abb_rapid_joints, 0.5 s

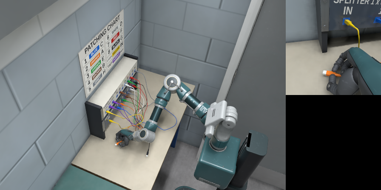R joints 108 23 -128 115 -146 69 -19, 576 6 10, 39 40 -83, 81 -57 11, 0, tips 18 35 107, 19 56 108, 7 45 62, -10 42 56, -22 42 51. Torso joints 548. Base. Camera 146 774 1345, 25 -65 -72, -92 -39 4
MoveAbsJ [107.9,22.7,-128.3,115.3,-146.3,68.7,-18.8], vmax, fine, tool0;
g_MoveTo 0.4;
Set_thumb [18.0,34.9,106.8];
Set_index [18.5,55.7,108.4];
Set_middle [6.7,44.9,62.4];
Set_ring [-10.1,42.4,56.2];
Set_little [-21.9,42.2,51.2];
Set_torso [548.2];
Set_base [0.0,0.0,0.0];

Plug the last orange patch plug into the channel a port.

MoveAbsJ [110.5,24.4,-128.9,123.3,-149.1,66.9,-19.0], vmax, fine, tool0;
g_MoveTo 0.0;
Set_thumb [18.2,42.7,103.4];
Set_index [19.6,47.7,104.0];
Set_middle [6.7,45.1,63.1];
Set_ring [-10.3,42.6,55.9];
Set_little [-21.2,41.5,51.8];
Set_torso [547.4];
Set_base [-0.1,0.0,0.0];
